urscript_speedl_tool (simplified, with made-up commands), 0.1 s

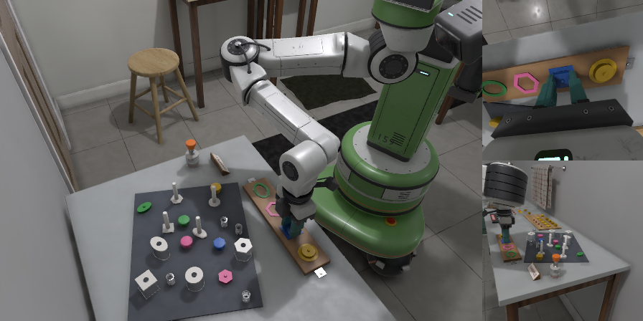R 131 773 552, 0 100 0, 47 0 -88, 27. Base. Camera 802, 0 70 71, 100 -1 0

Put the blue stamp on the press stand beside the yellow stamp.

speedl(in_tool([0.000, 0.000, 0.000, 0.00, 0.00, 0.00]), a=5)
rq_move(146)
set_base([0.000, 0.000, 0.00])
